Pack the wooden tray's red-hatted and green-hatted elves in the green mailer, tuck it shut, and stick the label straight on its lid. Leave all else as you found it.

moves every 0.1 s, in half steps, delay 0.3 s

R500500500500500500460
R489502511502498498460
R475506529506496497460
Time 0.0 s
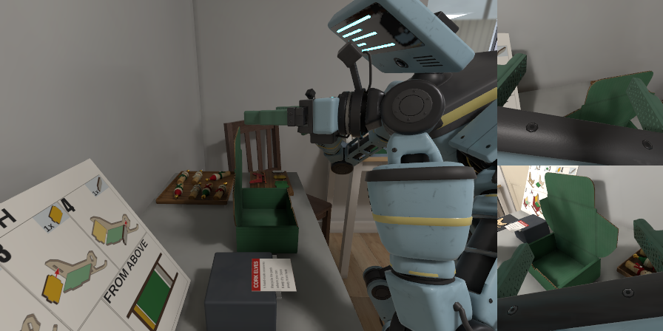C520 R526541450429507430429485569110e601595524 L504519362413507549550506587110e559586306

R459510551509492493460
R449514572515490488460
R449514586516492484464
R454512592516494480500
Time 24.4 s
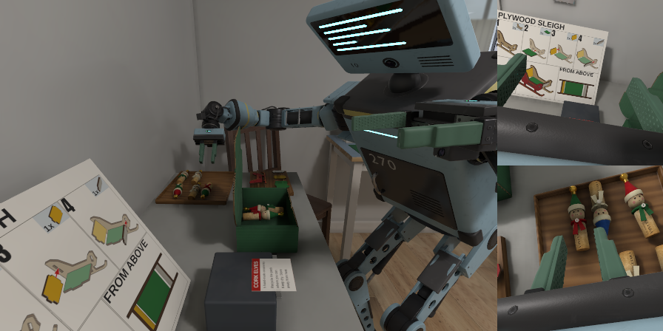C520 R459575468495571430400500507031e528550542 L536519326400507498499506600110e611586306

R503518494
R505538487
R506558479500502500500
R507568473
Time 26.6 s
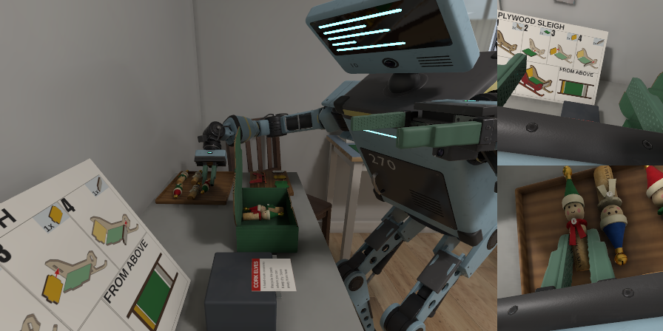C520 R460592459494571430400500508017e528557540 L535519326400507498499506600110e611586306

R533468510527518485500
R545470509526520483500
R555468508526520483500
R563466505524522483500
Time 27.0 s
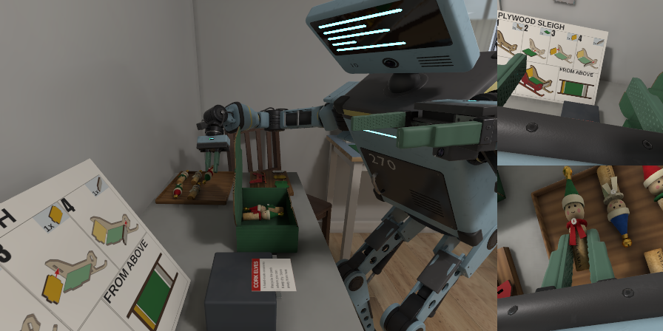C520 R464581462495583444402508520017e526551540 L535519326400507498499506600110e611586306

R571466502522524484500
R578468498522524484500e498476502
R582468493521526486500
R583468487519528488500
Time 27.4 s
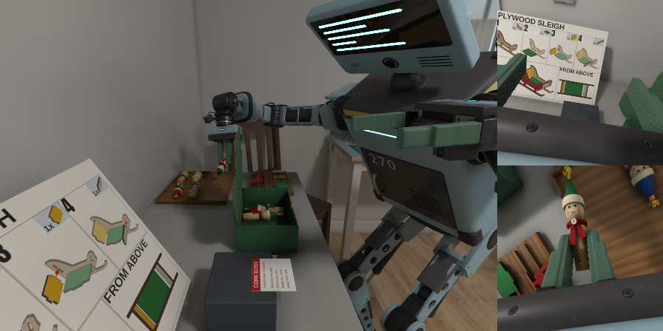C520 R477574463498592461409514538017e526546541 L535519326400507498499506600110e611586306

R584472477517528488500
R583474467515530488500
R576478458513534493500
R569482448510534497500
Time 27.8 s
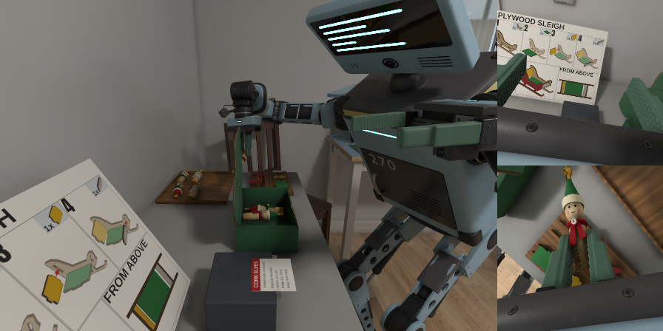C520 R495567461501597476421515559017e525542540 L535519326400507498499506600110e611586306

R558488439506534501500
R547492431504536504500e458482426
R536496422503536508500e461460420
R525500419501534512500e465458417
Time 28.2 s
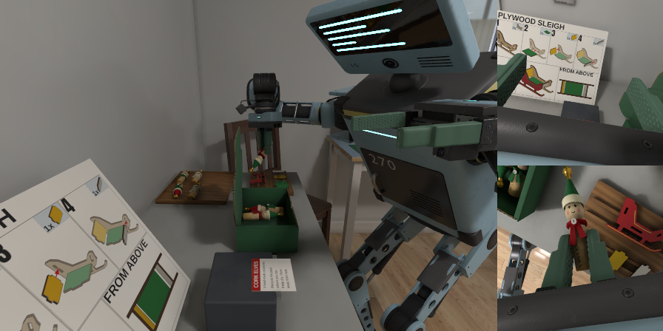C520 R511562451499599484439512578017e518540532 L535519326400507498499506600110e611586306

R517504418500532516500e471454417
R509508419498530520500e476458412
R504508421497528525500e484460407
R500508424497526525500e492456408
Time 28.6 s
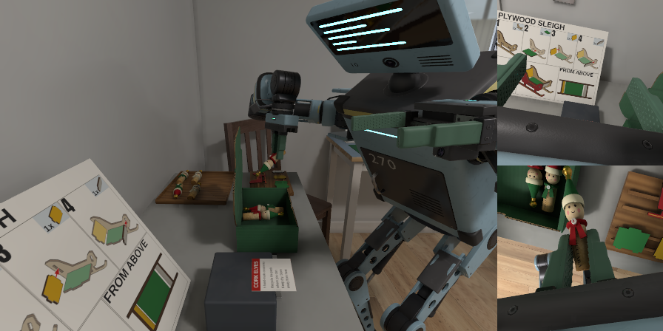C520 R518562434488599488461506592017e510533514 L535519326400507498499506600110e611586306

R498508428497524526500e498460408
R497510434499524526500e506458407
R493510438499522528500e514452410
R490508443499522530500e521448415
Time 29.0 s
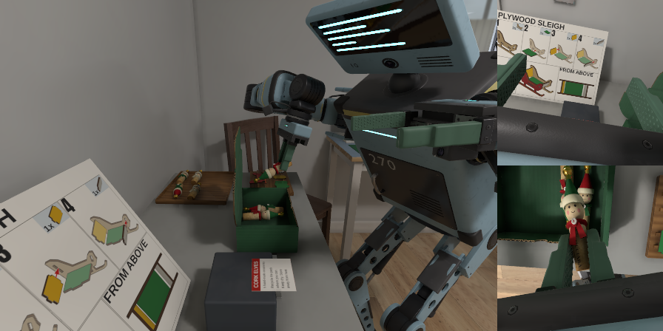C520 R519564416468594491480502598017e506523494 L535519326400507498499506600110e611586306

R491508455499518526500e524460425
R492506467498512520500e518478446
R496504480499508512500
hold
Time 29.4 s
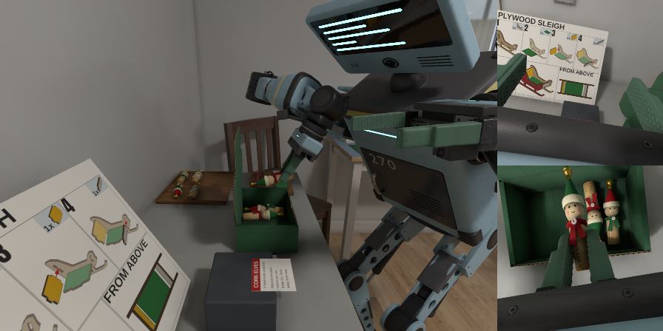C520 R517566403447585499497500600017e509513473 L535519326400507498499506600110e611586306

hold
hold
R494522501499500492500
R490548499500500484500
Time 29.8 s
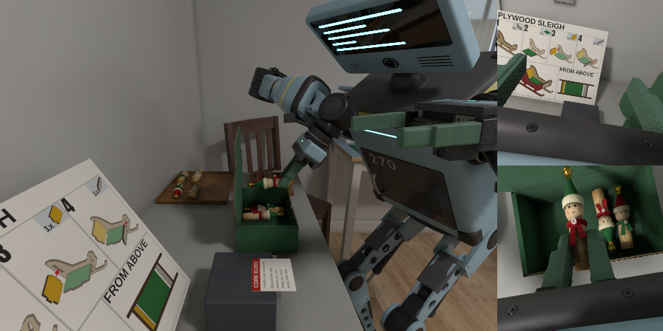C520 R517567399441581501503500600017e512510465 L535519326400507498499506600110e611586306

R486570500499500476500
R482580500499500472500
R484578500500500480500
R488568499499500490500e493534507
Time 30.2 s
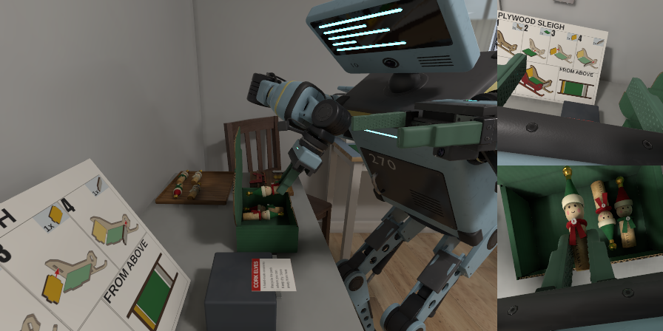C520 R515574399448585501503500600017e510514466 L535519326400507498499506600110e611586306

R496556502e496524502
R501546506
R503538506
R502530504
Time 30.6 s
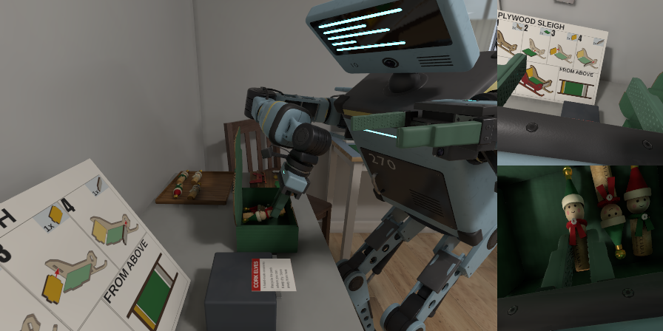C520 R512590399459591501503500600017e507525469 L535519326400507498499506600110e611586306

R502518502
hold
R500504500
hold
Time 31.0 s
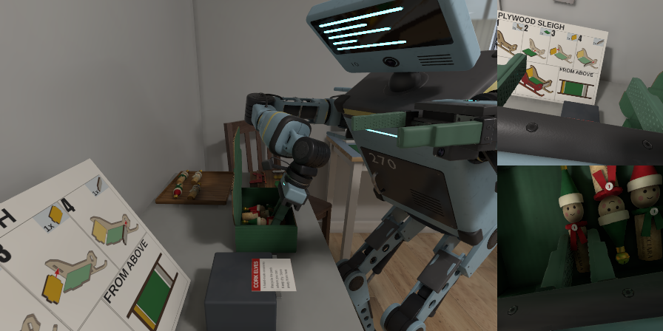C520 R512598400459591501503500600017e506529469 L536519326400507498499506600110e611586307

R500504500500500500514
hold
R500500498
R502474498
R506446499
R510422501500496496500
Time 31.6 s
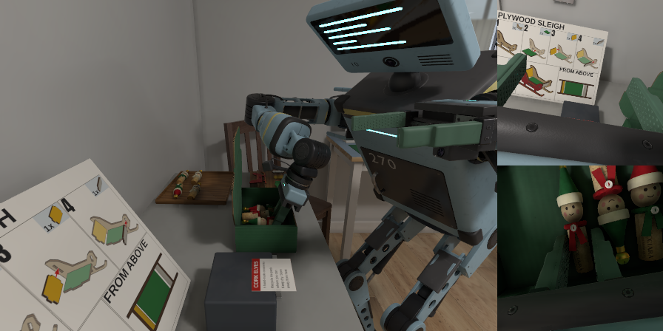C520 R513598400459591501503500600031e506530469 L535519326400507498499506600110e611586307

R510408503499488494500
R505412512499478490500e503452542
R498422522497470488500
R490428533495468487500
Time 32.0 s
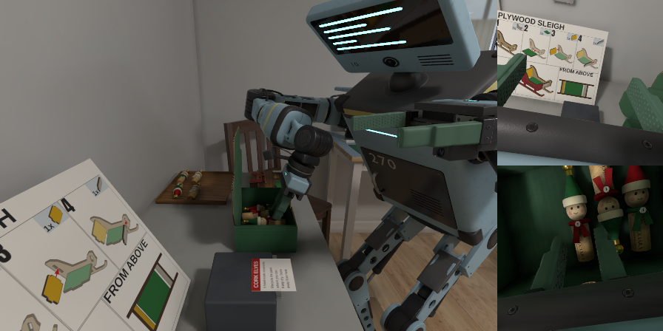C520 R514588400460592500501501600031e507525471 L535519326400507498499506600110e611586307

R481428544495466487500
R474432553495466488500
R466436560493466493500
R457440563491466493500
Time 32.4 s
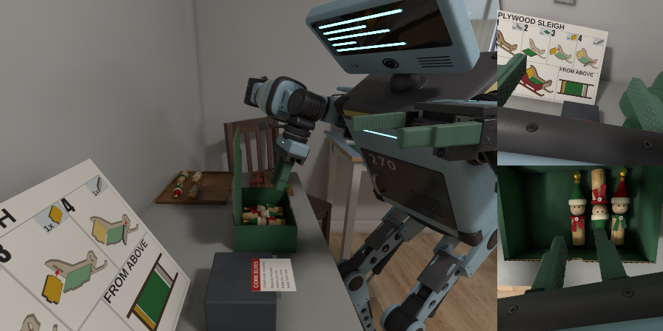C520 R514569405469594490481504598031e507517484 L535519326400507498499506600110e611586306

R451446566491464495500
R445452566490464497500e525510584
R441460567490466499500
R434468563490466501500
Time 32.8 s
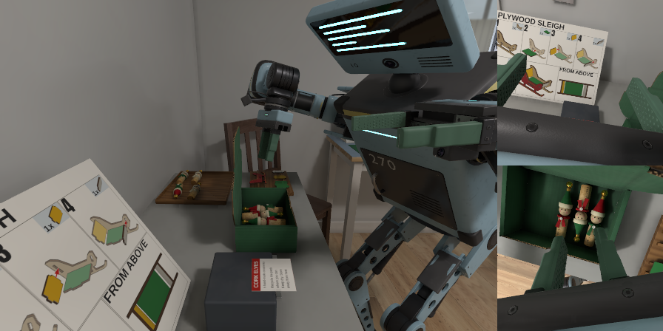C520 R506555418480595478456512589031e509517505 L536519326400507498499506600110e611586306

R430478560488464501500
R428488556488464503500
R427498552489466507500
R427506548487468509500
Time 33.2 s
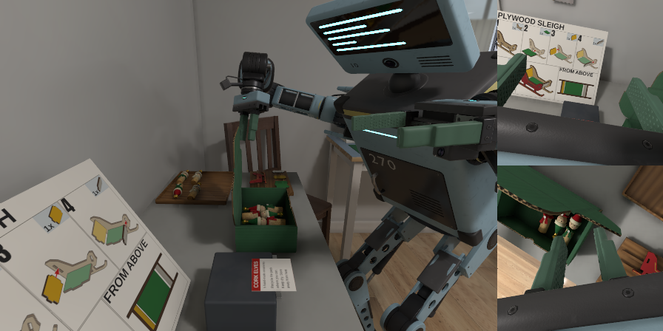C520 R493545433488593466434519573031e515521522 L536519326400507498499506600110e611586306

R427514546487468511500
R424524542487468513500
R424532540485468514500
R428538538486470516500e498520500
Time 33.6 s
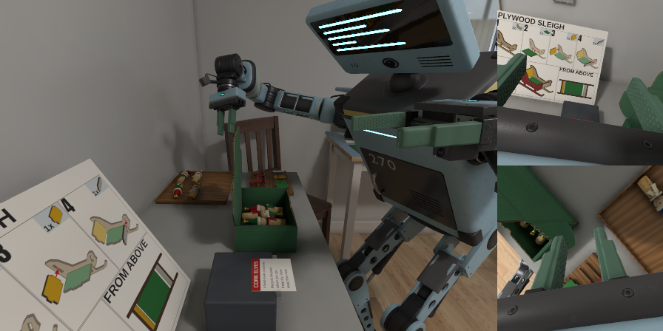C520 R477544445495589454417522551031e517526529 L535519326400507498499506600110e611586306

R430542538486472520500e498516500
R432548538486472522500e498524496
R434552539486474524500
R438554539487476526500
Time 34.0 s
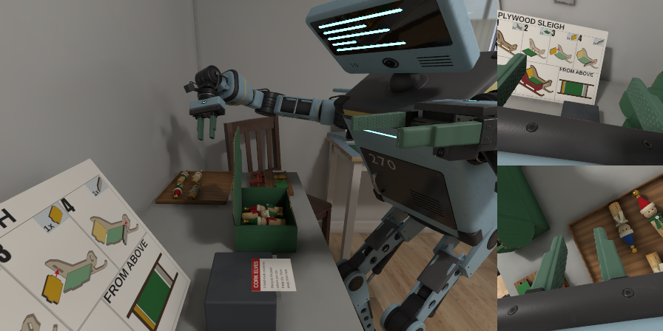C520 R460551454499583444405517528031e518532530 L535519326400507498499506600110e611586306

R440558541489476525500
R442554540489478525500
R448552536489480527500
R459542531492484523500
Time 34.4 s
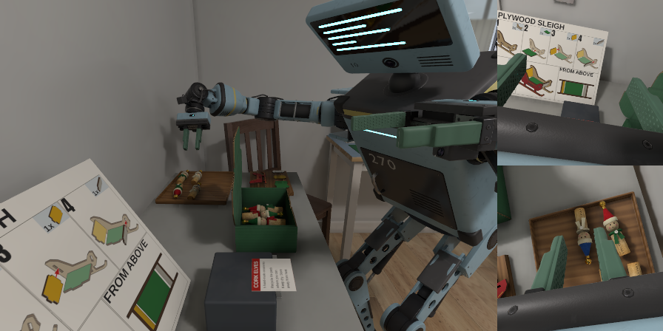C520 R446562463497576436400502507031e516538529 L535519326400507498499506600110e611586306

R472530521496488517500
R487514509
R496504502
hold
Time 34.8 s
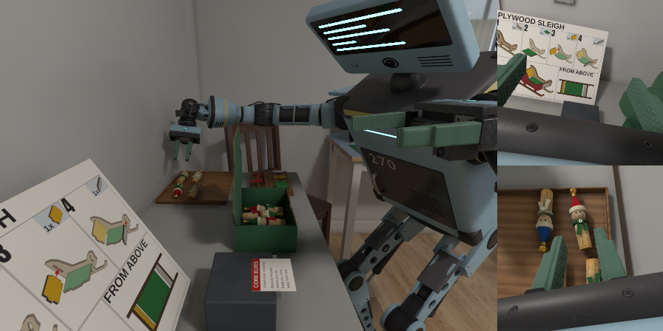C520 R435574471494570429402483492031e514543523 L535519326400507498499506600110e611586306

R500500500
R500504498
R501518490
R504534479498500502500
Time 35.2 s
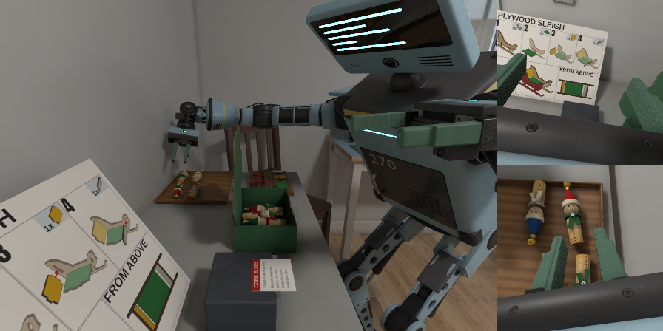C520 R433575472493569428403480490031e513544522 L535519326400507498499506600110e611586306

R507552471
R506564465
R504560461
R500550462
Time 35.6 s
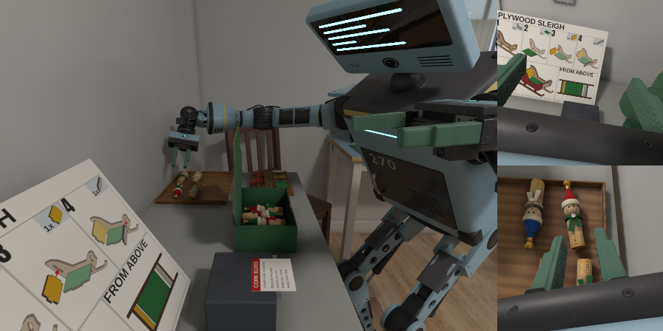C520 R433581469492569428403479490031e513546522 L535519326400507498499506600110e611586306

R499540472
R498532482
R499516492
hold
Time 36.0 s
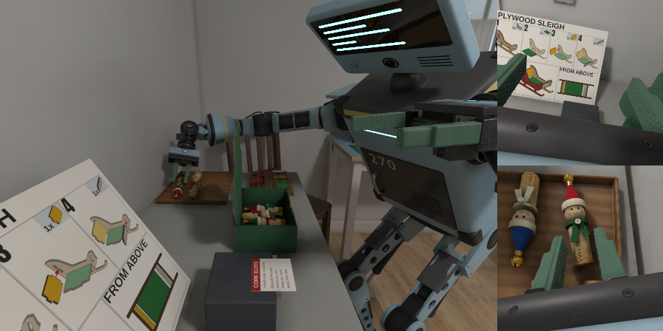C520 R434593461492569428403479490031e513552519 L535519326400507498499506600110e611586306

R500502500
hold
R500502500500500500485
hold
R500500500
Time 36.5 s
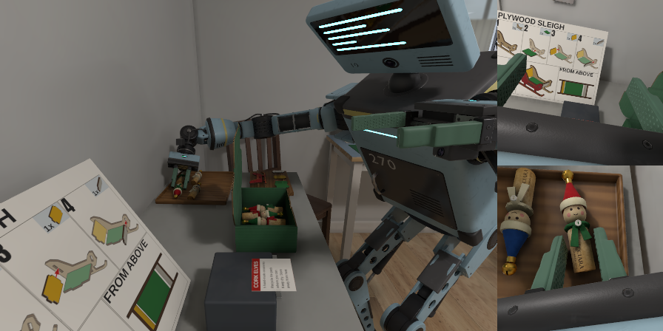C520 R434596460492569428403479490031e513554518 L536519326400507498499506600110e611586306

hold
R500494500
R500472504
R503448508502502500500
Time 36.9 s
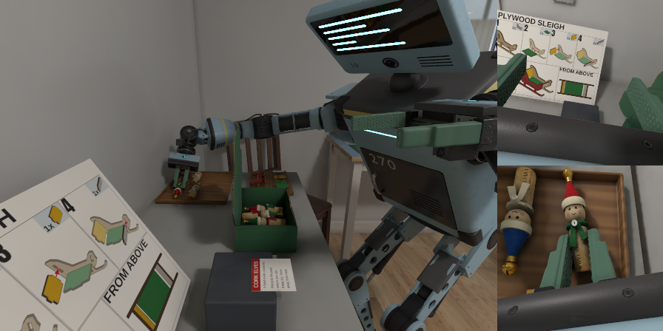C520 R434596460492569428403479490018e513554518 L535519326400507498499506600110e611586306

R507430509506510495500
R513422509511520489500
R525426505513526487500e512450541
R536434500515530486500e519452544
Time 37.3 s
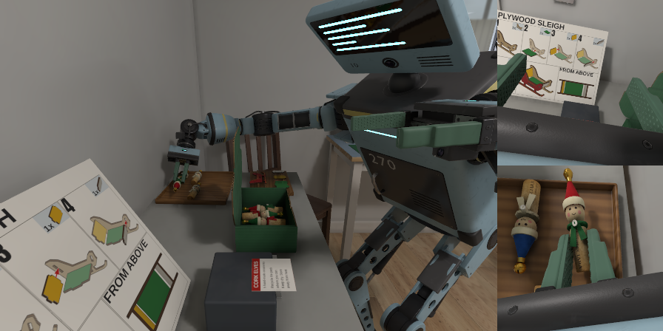C520 R434589461491570429403479492017e513551520 L535519326400507498499506600110e611586306

R550438495512532485500e525464544
R563438491512532485500
R571438490511534487500
R579442489511534489500
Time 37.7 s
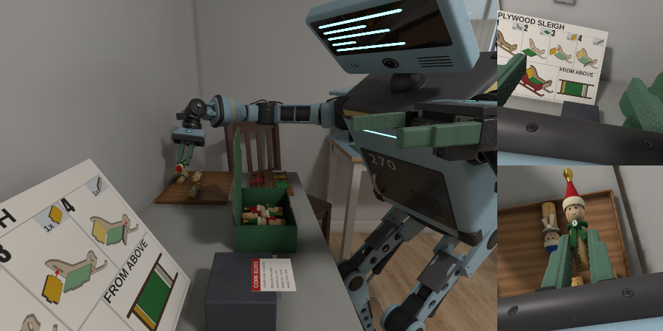C520 R440573461485578439401489511017e516542528 L535519326400507498499506600110e611586306

R586444491509534489500
R589446488507534491500
R591448488507534491500
R593452488507534491500
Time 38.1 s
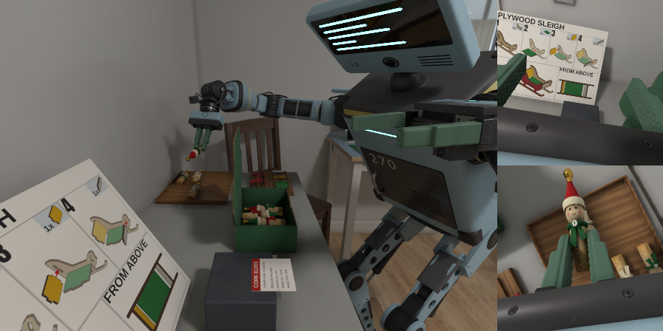C520 R457559459477584450407496535017e522535537 L535519326400507498499506600110e611586307

R593456484505536491500
R593458482505536493500e497470492
R592464478506536495500e490464481
R590470472504536496500e483464474
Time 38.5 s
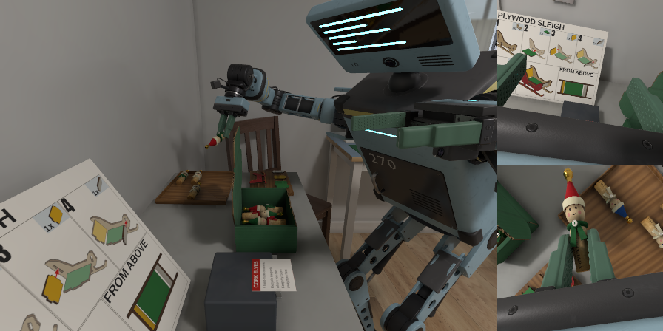C520 R477548456470587462419498559017e526530541 L535519326400507498499506600110e611586307

R583480467502538498500
R578488459502538500500
R571500448502536500500
R562512439500536502500
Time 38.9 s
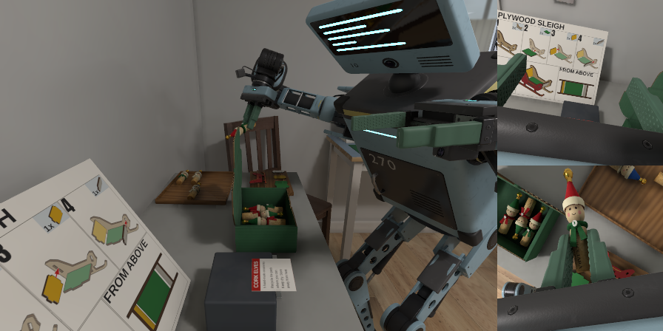C520 R497540451463589473439498579017e524523538 L535518326400507498499506600110e611586306

R549526428498536504500e464456393
R539536417497536506500
R529544412497532506500
R518550410497526506500e489468378
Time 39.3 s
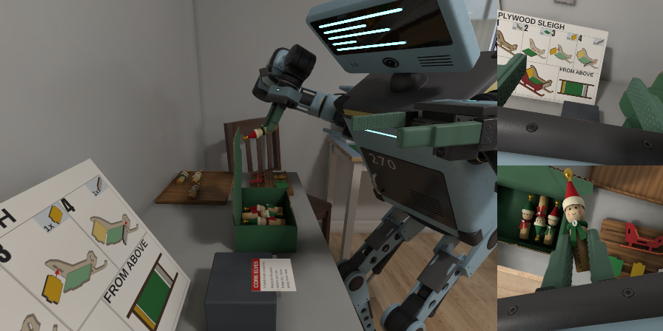C520 R512542439455588485464497593017e516514521 L535519326400507498499506600110e611586306

R508554411497524508500e497474384
R503554413497522508500e499498383
R498558412497518506500e500520389
R495558416497516508500e505524399
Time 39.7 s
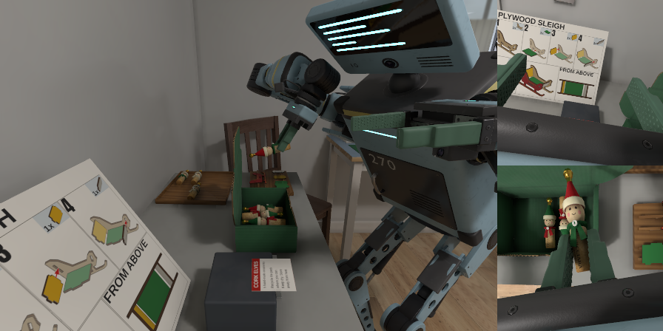C520 R517552419448585495486497599017e511506494 L535519326400507498499506600110e611586306

R495548432497512506500e508522423
R495532452496508504500e513504448
R495516476e509496475
hold
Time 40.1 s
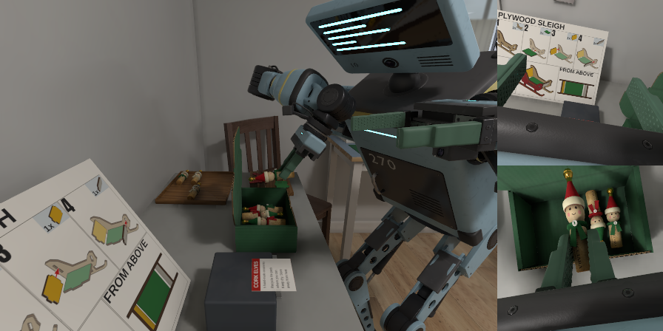C520 R517564401443582502501498600017e511508469 L535519326400507498499506600110e611586306

hold
hold
R495520492499500492500
R488544485498500484500
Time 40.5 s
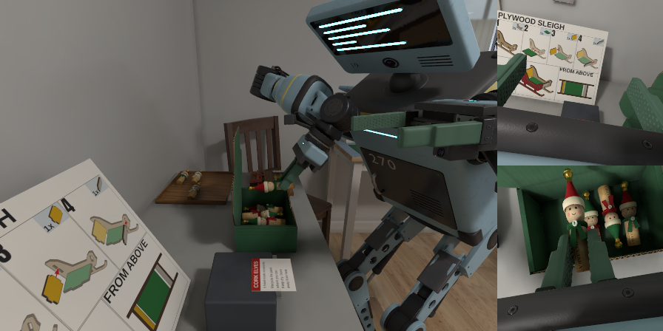C520 R517567396442581502503499600017e513509462 L535519326400507498499506600110e611586306

R482564480498500478500
R479576476497500474500
R482574482500500480500
R485566492499500490500
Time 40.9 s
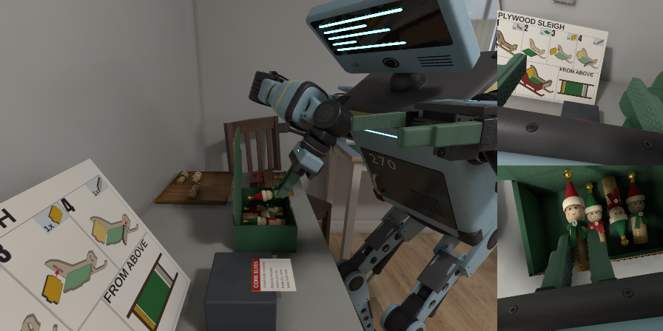C520 R515574394448586502503500600017e512513462 L536519326400507498499506600110e611586306

R494556499e496528498
R501546506e498520498
R505536506e498516500
R502526504
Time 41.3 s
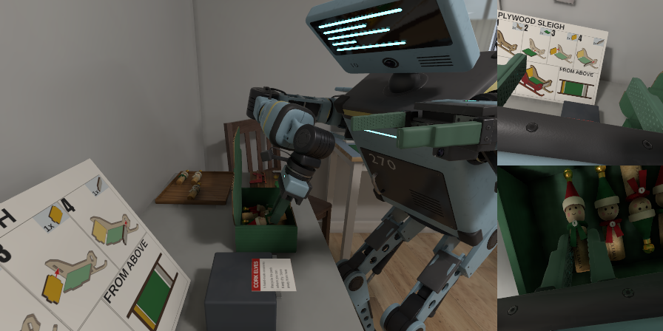C520 R511590391459591501504501600017e509524462 L535519326400507498499506600110e611586306

R500516502
R500508500
hold
hold
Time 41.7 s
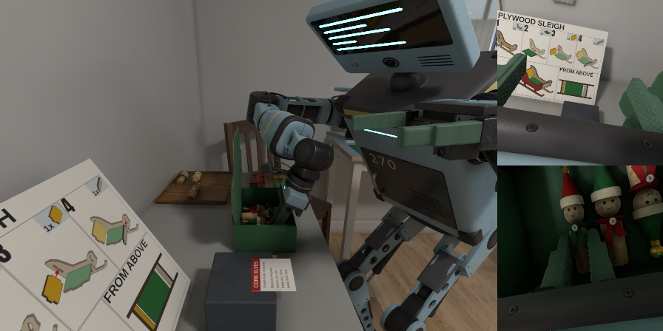C520 R512597392459591501503501600017e508528462 L536518326400507498499506600110e611586306

R500502500502500500514
R500502498
hold
hold
R502484500
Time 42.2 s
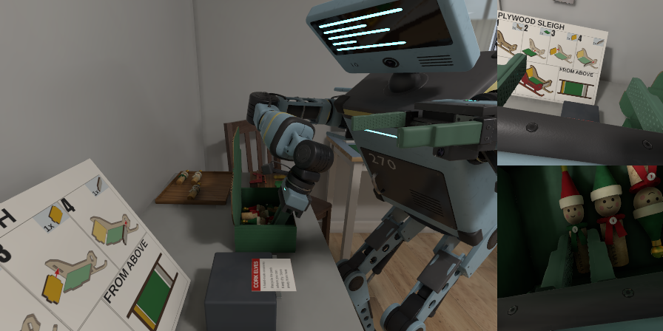C520 R512597392459591501503500600019e508528461 L535519326400507498499506600110e611586306

R504460500
R508434501498498498500
R512416503496492496500
R509416513491484493500
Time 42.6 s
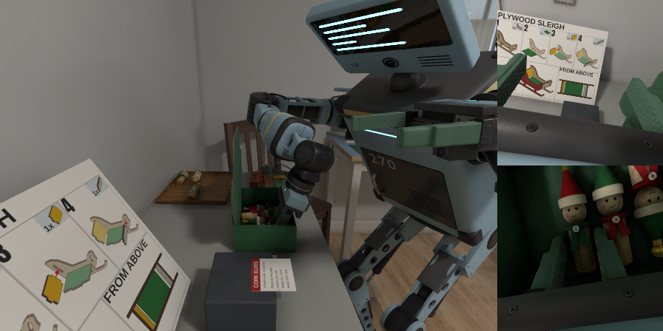C520 R512596391459591501503500600031e509528461 L535519326400507498499506600110e611586306

R505432530487476489500
R499448548485470490500e489480604
R493454565485468490500e493494621
R487458580487468489500e500510635
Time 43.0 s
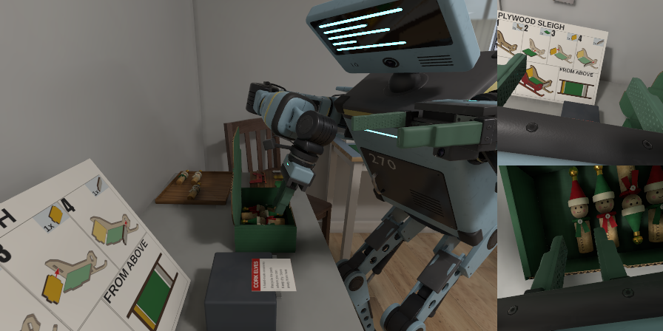C520 R514579393462592495497504600031e508520467 L536519326400507498499506600110e611586306

R481464589489468491500e512514646
R476470591489468491500e526518644
R470474594489468493500
R462478593491468495500
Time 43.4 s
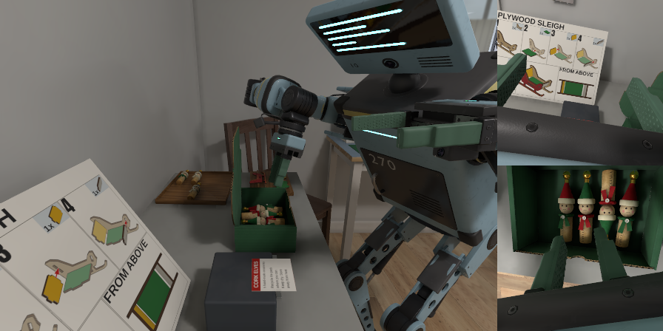C520 R512568407472593477474516595031e507519494 L536519326400507498499506600110e611586306

R458482591494468497500
R449486590494468499500
R443488585492466501500
R438492581494466503500e544514558
